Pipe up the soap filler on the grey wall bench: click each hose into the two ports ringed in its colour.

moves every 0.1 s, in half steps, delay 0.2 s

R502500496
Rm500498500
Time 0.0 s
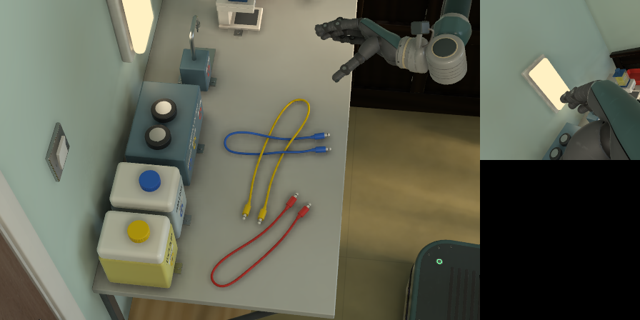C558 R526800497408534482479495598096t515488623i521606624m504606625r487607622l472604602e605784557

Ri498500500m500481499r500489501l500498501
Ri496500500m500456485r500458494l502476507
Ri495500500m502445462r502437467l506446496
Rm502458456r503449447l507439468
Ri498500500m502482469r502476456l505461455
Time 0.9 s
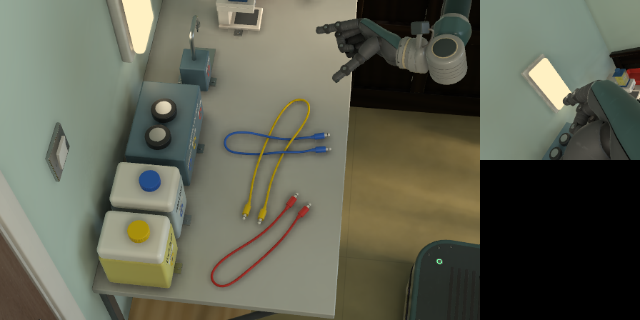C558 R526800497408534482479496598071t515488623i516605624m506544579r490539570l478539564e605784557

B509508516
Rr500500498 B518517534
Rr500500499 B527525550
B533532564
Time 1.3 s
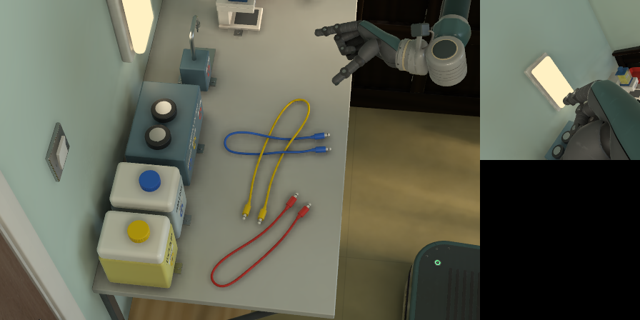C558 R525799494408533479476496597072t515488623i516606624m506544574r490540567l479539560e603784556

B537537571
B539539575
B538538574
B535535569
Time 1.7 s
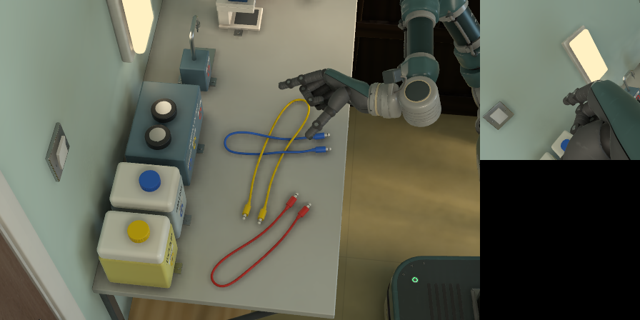C558 R507800459413534463459496591072t515488623i516606624m506544574r490540566l479539560e576784537

B530530559
B523522545
B514514529
hold
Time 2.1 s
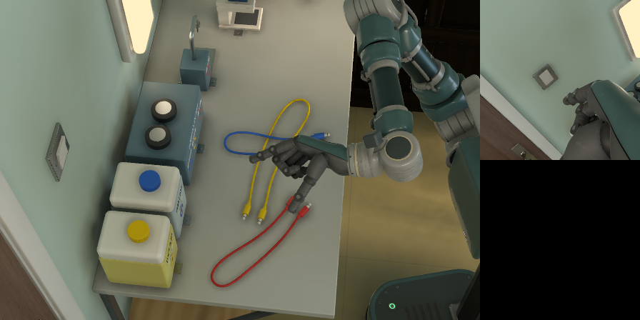C558 R497800422422534448443495582072t515488623i516605624m506544574r490540566l479539560e550784510

hold
hold
hold
hold
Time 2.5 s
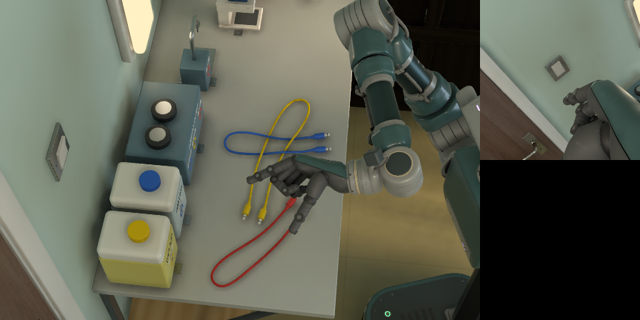C558 R497800416423534445441495580072t515488623i516606624m506544574r490540566l479539560e544784503

hold
hold
R504498500
hold
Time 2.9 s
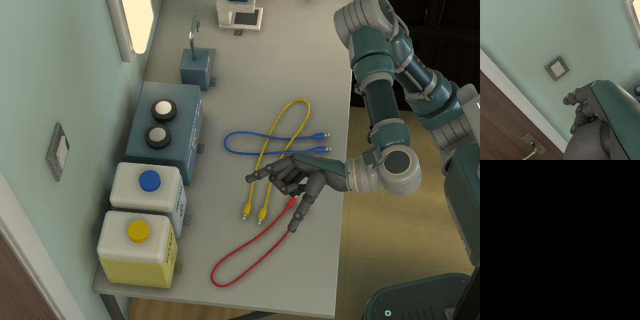C558 R496800416423534445441495580072t515488623i516605624m506544574r490540566l479539560e544784503

hold
R503502501
R508510516502498499500t500506501i500495501
R512520535501496497500t500511501i500489501
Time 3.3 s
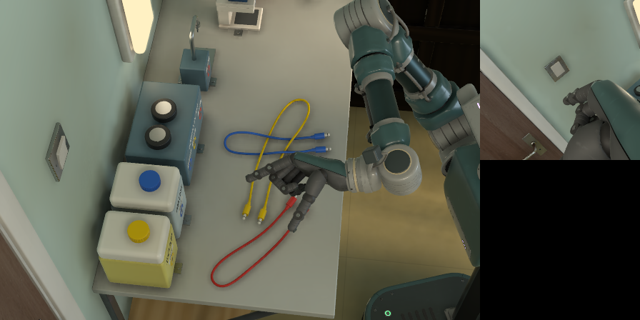C558 R496800416423534445441496580072t515488623i516605624m506544574r490540566l479539560e544784503

R510538559504492495500t500511501i500489501
R505554574505488492500t500512500i500488500
R500566582508484490500t500513500i500487500
R498568583509482488500t500513500i500487500
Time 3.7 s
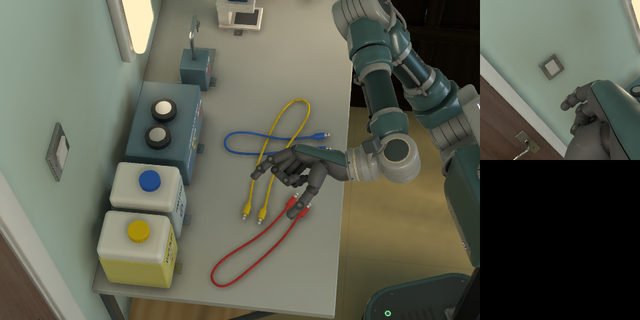C558 R498805425426536443438495578055t515499624i516594625m506544574r490540566l479539560e544787511

R497570581510480489500t500513500i500487500e516576616
R495570582510480489500t500512500i500488500e527586615
R495570582510480489500t500510500i500488500e536596611
R493570581510482489500t500509500i500496500e545604606
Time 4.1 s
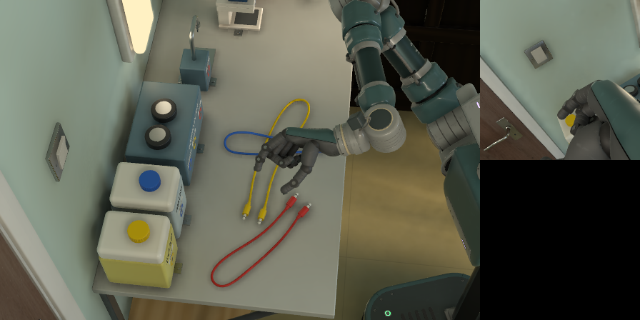C558 R497819441437545437428496569031t515514624i516578625m506544574r490540566l479539560e544800533

R493572581510480489500t500507500i500496500
R494572580513480490500t500503500i499497500
R494572580513480490500t500502499i500496499
R493570579512480493500t501514496i502485496m500500498r500500498l500500498
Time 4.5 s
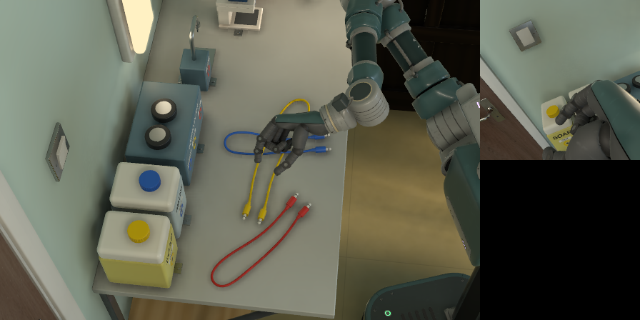C558 R496834458450554432419498558017t515525624i516570625m506544574r490540566l479539560e553820554

R492572580512482493500t500503499i500497499m501500500r500500499l500500499
R493570581512482493500t501511498i501490498m500500498r500501498l500500498
R492572580514482492500t499493502i498508502m500500501r500500501l500500501
R492572580514480492500
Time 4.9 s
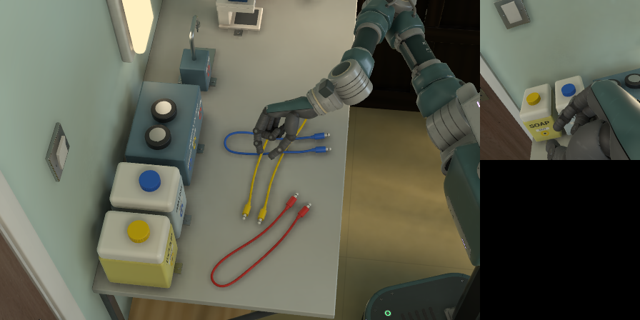C558 R494849475462562431412498547005t516532622i516561623m507544573r490540565l479539559e568842567

R492574580513480495500e575568509
R492574580514482496500e568562504
R492576577512484497500
R492578572511484496500
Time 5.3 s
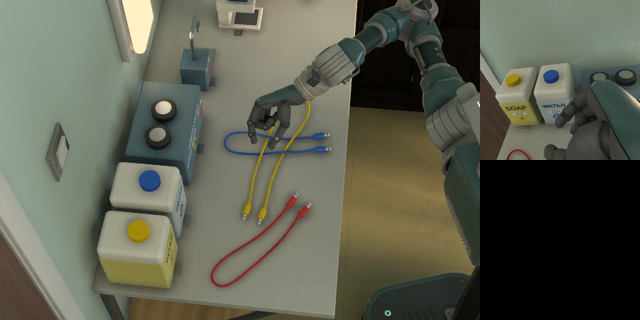C558 R493864491475569432406500534013t515527624i515567625m506544574r490540566l479539560e583857571

R492580568511484496500
R493578562511486498500e530520496
R495572550509492499500e526520496
R496564535504496500500
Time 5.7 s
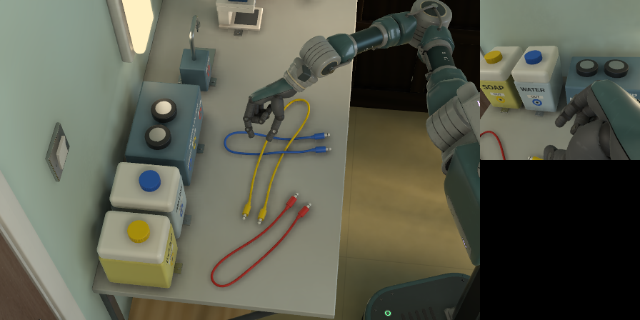C558 R491880506484575435403500524014t515526624i515567625m506544574r490540566l479539560e593864570

R496552516
R497540502
R500522496
hold
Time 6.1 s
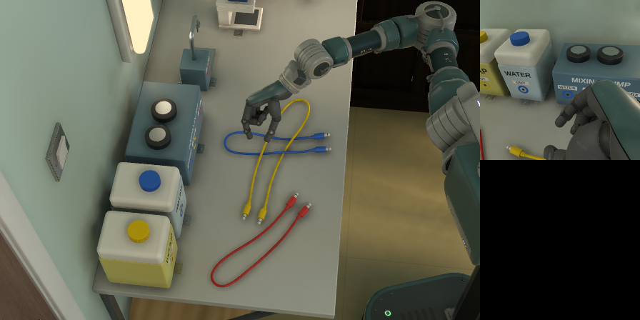C558 R490893513487576437402500521014t515526624i515567625m506544574r490540566l479539560e597866570

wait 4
R502498496
hold
hold
hold
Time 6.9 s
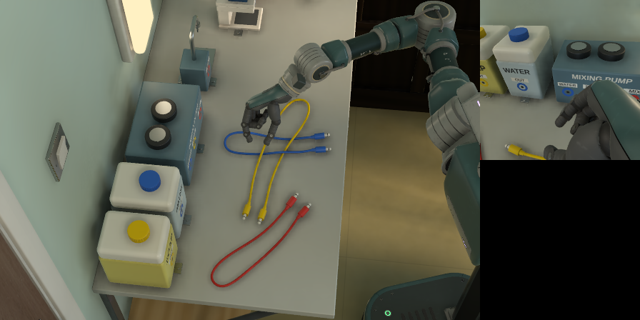C558 R490894512486576437402500521014t515526624i515567625m506544574r490540566l479539560e597866570

R498516485
R494536471500504500500
R491560458502508499500e468462505
R488572453502512499500e455450506
R490576452500510500500e445454502
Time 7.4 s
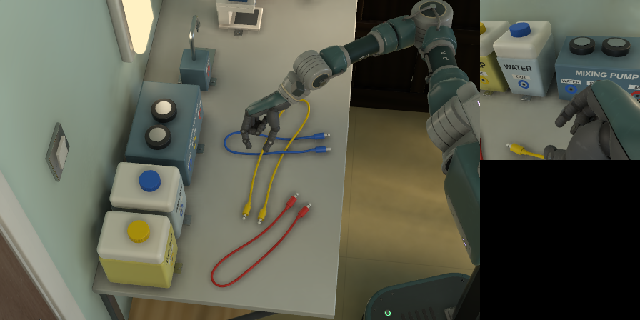C558 R489899509486576437403500522014t515526624i515567625m506544574r490540566l479539560e596865570

R492568456500508500500e442468497
R497554467e449474496
R497538476e460482496
R499520487e479490496
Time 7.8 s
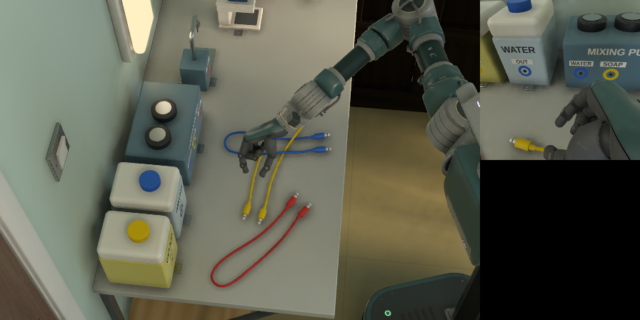C558 R487914500482577439404501528014t515526624i515567625m506544574r490540566l479539560e585856571

hold
hold
R502500499
hold
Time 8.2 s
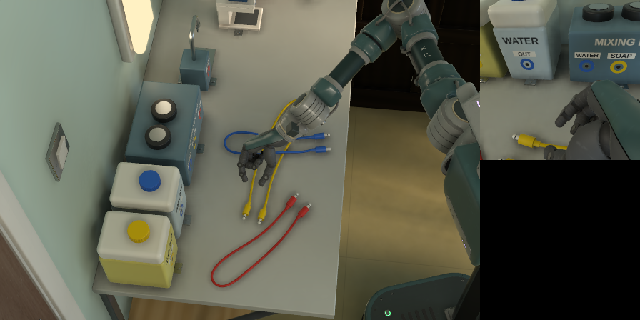C558 R486917498482577439404501528014t515526624i515567625m506544574r490540566l479539560e580854570

hold
R491514477499502503500
R483528456
R483530452
R488522468
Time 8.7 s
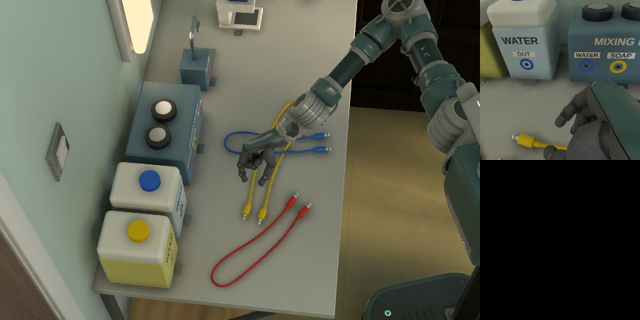C558 R486918497481577439404500529014t515526624i515567625m506544574r490540566l479539560e578853570

R492514479
R493514481
R495516480
R495518484
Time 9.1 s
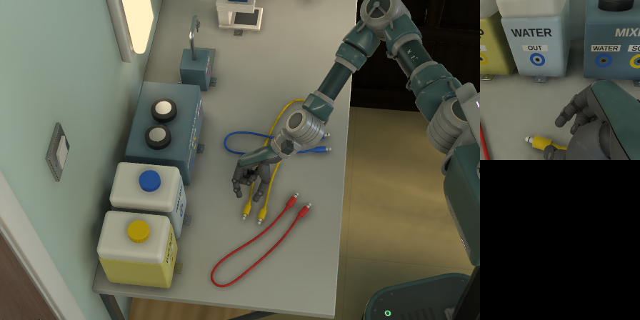C558 R482924490481576438404500529014t515526624i515567625m506544574r490540566l479539560e567851567

R498518489501502502500
R500520493
R501520495501500502500e517548501
R502516499e517542501
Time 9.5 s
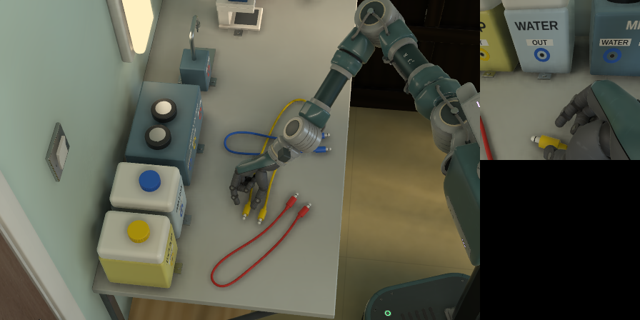C558 R481927487481577438404500529014t515526624i515567625m506544574r490540566l479539560e564856565

R501510502
hold
hold
hold
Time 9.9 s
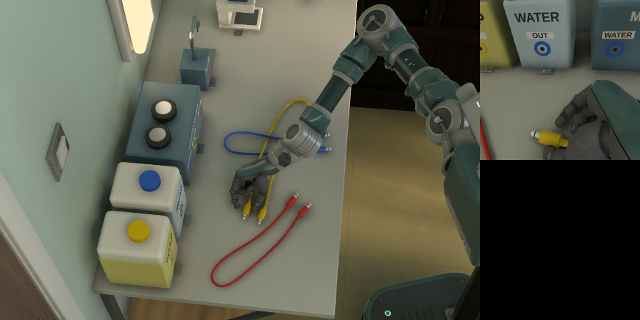C558 R481930486481576438405500530014t516527624i515567625m506544574r490540566l479539560e566863566

R503502498
Rt498501500
Rt498505500i500496500
Rt499505500
hold
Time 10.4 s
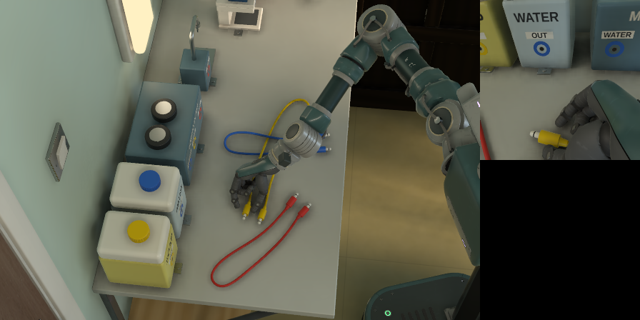C558 R481930486481576438405500530014t516526624i515567625m506544574r490540566l479539560e566863566

Rt498505500i500496500
Rt498504500
Rt498504500i500496500
Rt498505499i500496500
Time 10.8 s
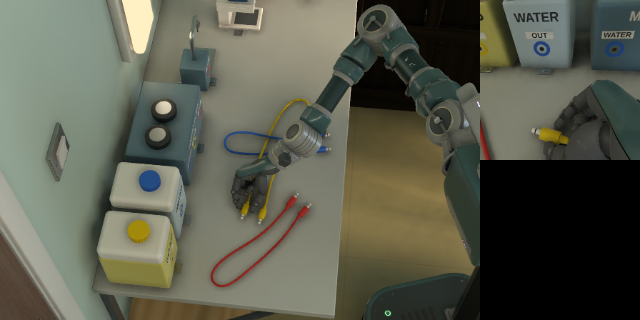C558 R481930486481576438405500530007t517531625i515563625m506544574r490540566l479539560e566863565

Rt498506499i500496500
Ri501496499
Rt499510497i501491497m500500497r500500498l500500498
Rt500515495i502486495r500500497l501500497
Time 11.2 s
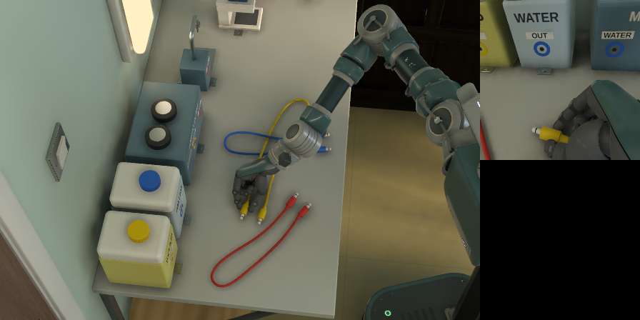C558 R481930486481576438405500530004t517533625i515560626m506544574r490540566l479539560e566863566

Ri502487495m500500497
Rt500515495i503486495m500500497r500500497l501501497
Rm500500497r500500497
Ri502486495m500500497l500500498
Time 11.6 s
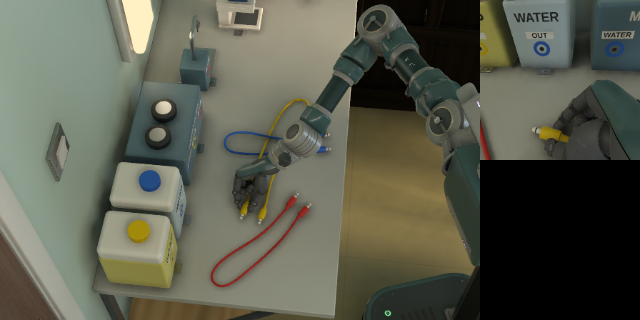C558 R481931486481576438405500530002t517534624i516560625m506544571r490540563l479539557e566863565

Rm500500497r500500497l500500498
hold
Rm500500497r500501497l500501498
hold
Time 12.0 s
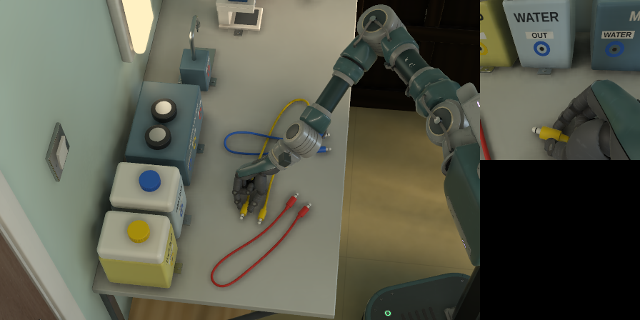C558 R481931486481576438405500530002t517535624i516560625m506544567r490540560l479540554e566863565

R502496499t500518493i503482493m500500497l500501498
R500474504499504498500t502526489i505476489m500501498r500501499
R500452512498510497500t501523491i504478491m500501498l500501499
R498440524497524490500t501515495i503485495r499501499l500501499
R497446534492536484500t500512496i502488496r499501499
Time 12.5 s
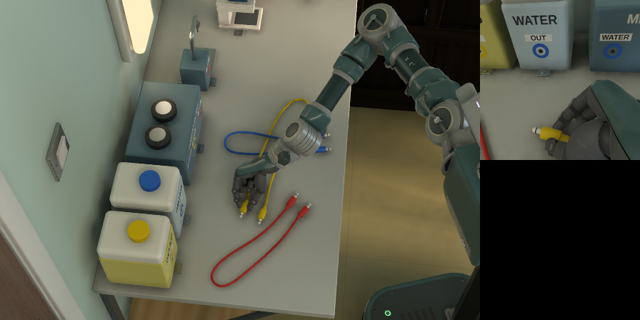C558 R481928487480576438405501531002t517535624i516560625m507545563r490541557l478541551e567862566

R497458541488546479500
R498470543485552479500t501513496i502486495r500502499
R499478545483554480500t501512497i502487496
R496482544481554481500t501512496
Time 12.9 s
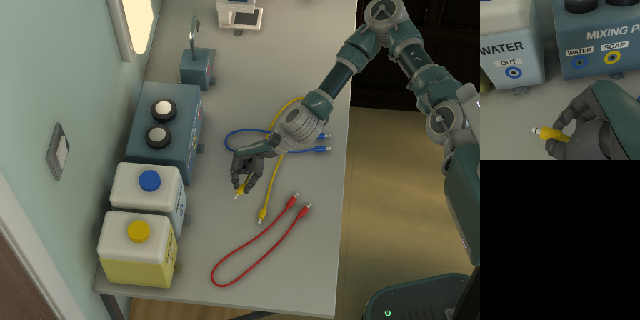C558 R480918495473575440417514554003t516535624i516560625m507545563r490542556l478542551e569857567

R496488544478552483500
R498492543476552484500
R498494543476552487500
R498494543477554488500
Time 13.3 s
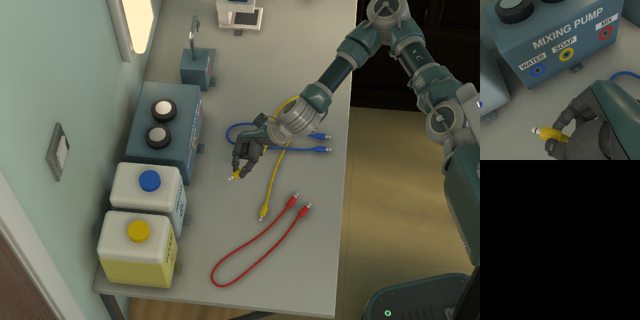C558 R478915504461571442445532577003t516535624i516560626m507545563r490543556l478542551e570855568

R496496544476554491500
R494500545475552494500
R491504547475550497500
R487508548476548498500
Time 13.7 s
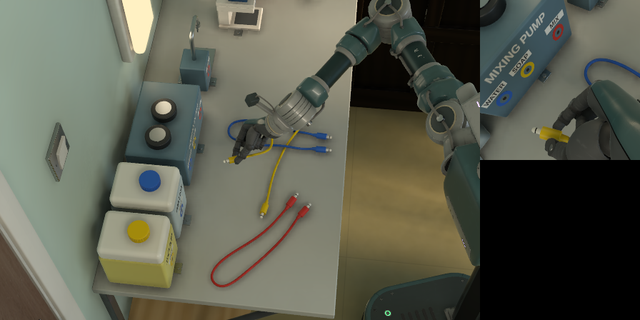C558 R476914513445565448479549584003t516535624i516560626m507545563r490543556l478542551e571854568

R478512546479542501500
R468516540484532500500
R464518529491518501500
R465516519
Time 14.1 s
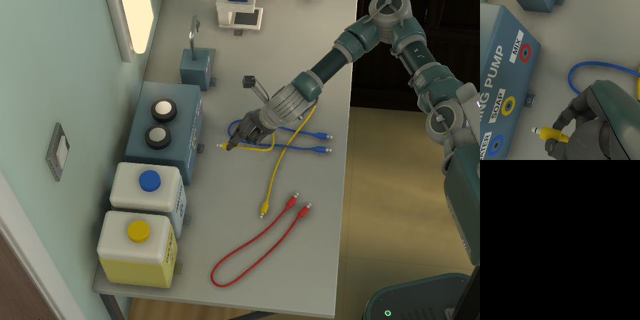C558 R472916523431558457505562578003t516535624i516560626m507545563r490543556l478542551e571854568

R480508505
R494500501
Rt502512496
hold
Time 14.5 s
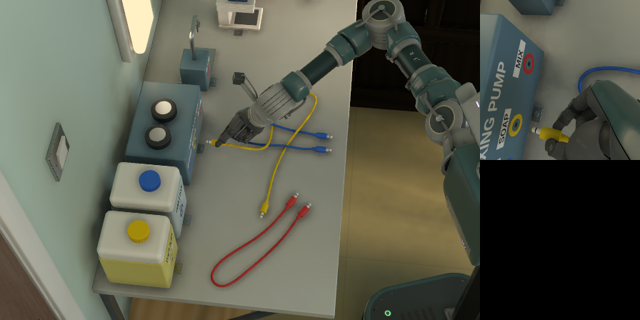C558 R466919527429557459509565576003t516535624i516560626m507545563r490543556l478542551e568857567

hold
R496502498
R486506497499502498500
R477508497
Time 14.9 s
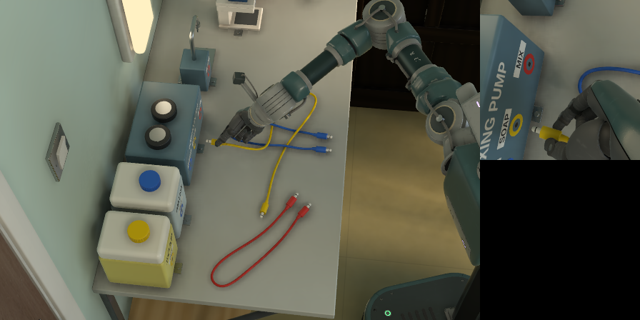C558 R466919527429557460509564576003t517534624i516560626m507545563r490543556l478542551e568857567

R475506497501502497500
R478504499
R481500500500502500500
R485498502499500498500
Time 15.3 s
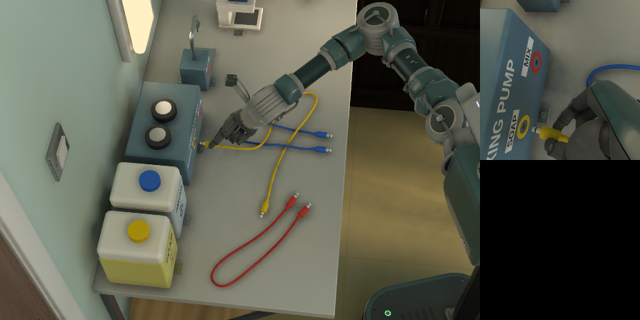C558 R461921526429558460511564576003t517535624i516560626m507545563r490543556l478542551e564861565

R488496503500496496500
R489496504500494493500
R490494503499492491500
R492494502498494492500
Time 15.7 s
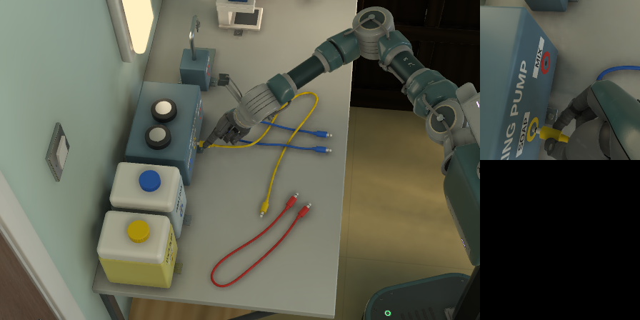C558 R458921527431560459511564576003t517535624i516560626m507545563r490543556l478542551e562863564

Rt503515495i503485494
R497498499t503517494i503482493
Rt504520493i503479492
Rt504523491i504477490
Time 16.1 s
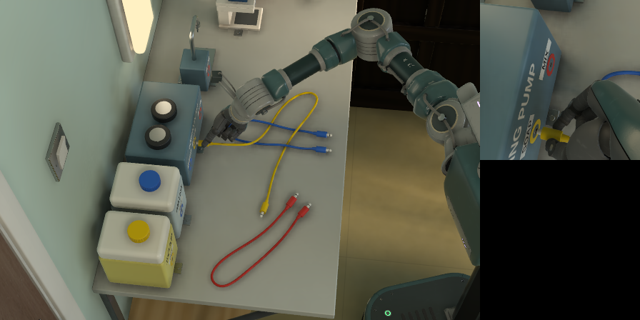C558 R457920528435563456512565575002t516535624i516560625m507545563r490543556l478542551e560863563

Rt505530487i506471486
R495498496t506534484i507467482
R492496495t506534483
R488494496i507466481
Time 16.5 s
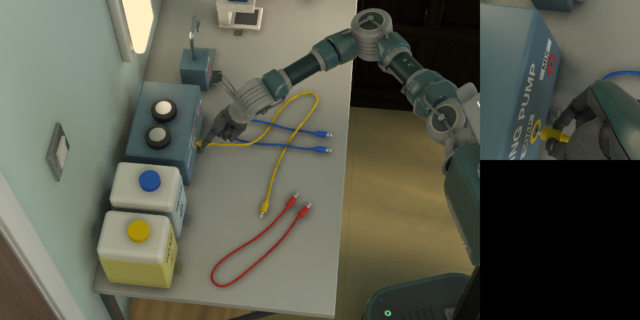C558 R457920528435562456512565575002t516535624i516559625m507545563r490543556l478542551e560863563

R486494497501500502500
hold
hold
hold
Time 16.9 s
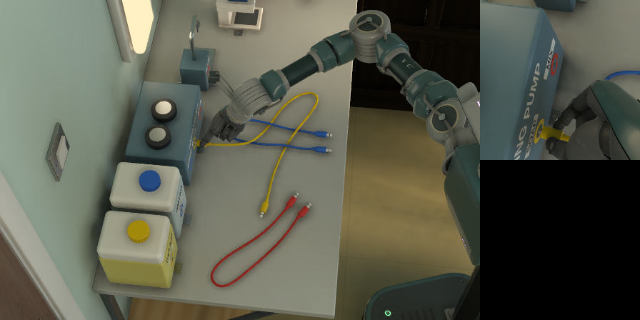C558 R456920528436563457512564576001t516536624i516560625m507545563r490543556l478542551e559864562

Rt506532485i507467483
R501498497t503516495i503483494
R505500497t500499500i500500501
R512504497503510512500i500501500
R520506495504520523500t500499499i500501499
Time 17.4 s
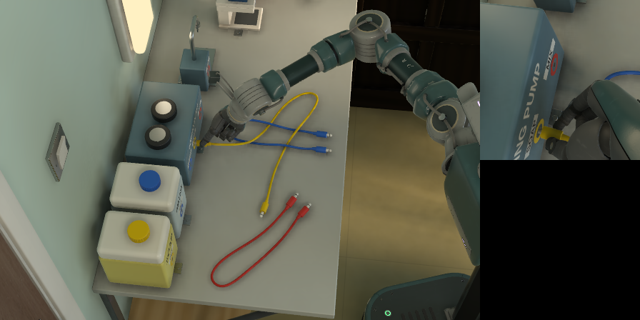C558 R456920528435563457512564576002t517535624i516560626m507545563r490543556l478542551e559864562

R525508492504524530500t500499500i500501499
R527508491503524533500t500498500i500503500
R525508492503524533500t499497500i499503500
R522508494504524530500i500501500
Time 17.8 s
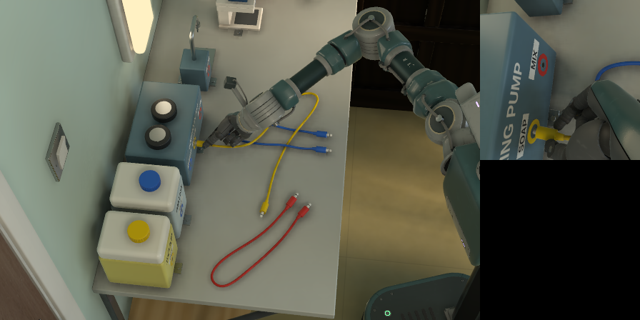C558 R459921527422553467511564576006t516533624i515562625m507545563r490543556l478542551e562863564

R515504493502516520500t500497500m500499505r500498505l500498504
Rt499498500m500499504l500499503
Rm500499508r500498509l501498506
R503498501501500502500t499500500m500500505r500499507l500500503
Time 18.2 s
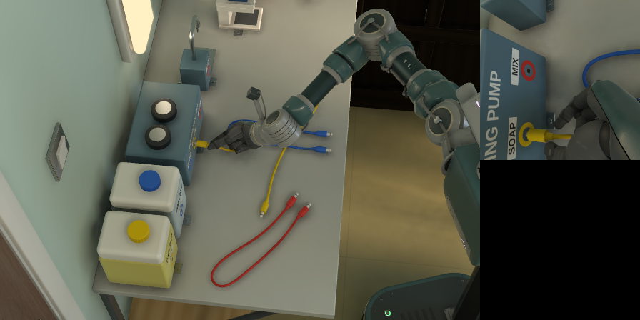C558 R462922527410539479510564576009t516530624i515564625m507544565r490542558l478541553e564865564

Rr500500507l500500503
Rm500500502r500500507l500500502
Rm500500502
R501500497t500504500i500495500m499500503r500500499l501499502
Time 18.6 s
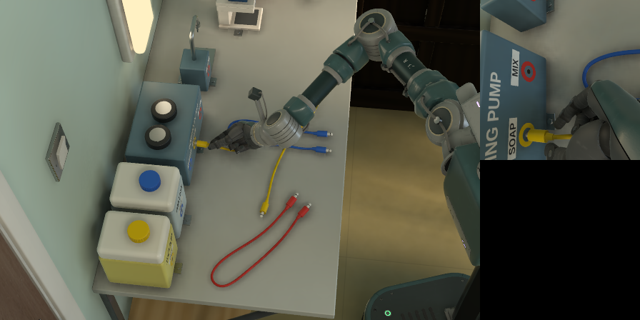C558 R462922527410538479510564576009t515529624i516564625m507544571r490541567l478540557e564865564

R501502497r500500496
R502502496t500504500i500495500
R502500496500500500500t500504500i500496500m500500501
R501500497t500504500
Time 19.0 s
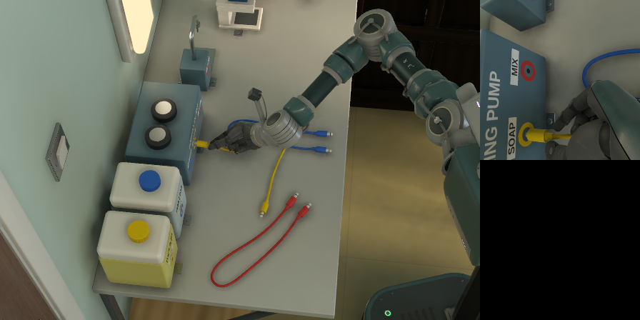C558 R462922527410538479510564576004t515533624i516560626m506544574r490541567l479539559e564865564

R499498498t500502500i501496499
R493498500t501511497i502487496m500500498r500500497l500500499
R485494502t502519493i504480492m500500497l500500497
R480492502t501511496i502489496m500500497r500500497l501500497
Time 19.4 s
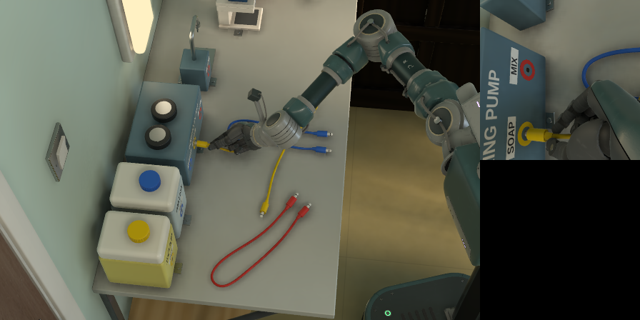C558 R462923526410538479510564576000t515536624i516556625m506544574r490540566l479539559e563865564

R478488502t502510497m500500497r500500497
R475486501t502508498i500490497m500500497r500500497l501501498
R474486499i501490497m500500497r500500497l500500498
R477486500m500500497r500500497l500500498
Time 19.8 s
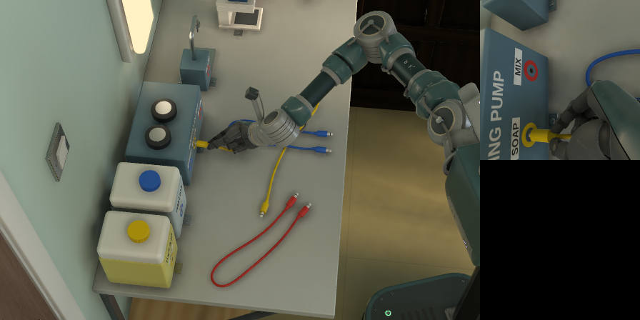C558 R460922527410539479510564576000t511538623i517555625m506544570r490540563l479539556e563866563

R480488498t505506499i501492498m500500497l500500498
R480490498499500503500t505504499i501494498m500500497r500501498l500501498
Ri501495498l500501499
Rt504503500i501495499m500500501r500501500l500501501
